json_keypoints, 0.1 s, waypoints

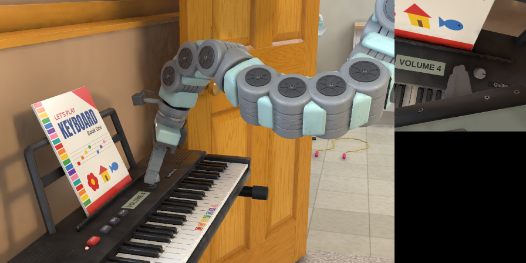R 620 -179 788, 32 -11 -94, 15 -97 17, 0. Base. Camera 461 1004 1203, 4 -97 -25, -100 -4 0
{"arm": {"points": [581.6, -165.2, 900.9, 618.7, -168.9, 786.4, 621.7, -188.4, 789.8]}, "base": [0.0, 0.0, 0.000]}

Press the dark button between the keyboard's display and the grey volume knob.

{"arm": {"points": [582.9, -164.2, 892.7, 619.3, -168.0, 778.0, 622.3, -187.5, 781.4]}, "base": [-0.1, 0.0, 0.000]}
